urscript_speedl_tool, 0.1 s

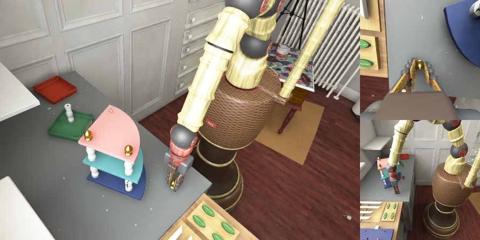R 92 842 507, 1 100 0, -84 0 54, 22. Base. Camera 1628, 10 70 71, 99 -14 0

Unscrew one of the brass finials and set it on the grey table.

speedl(in_tool([0.000, 0.000, 0.000, -0.04, -0.01, 0.02]), a=5)
rq_move(173)
set_base([0.000, 0.000, 0.00])
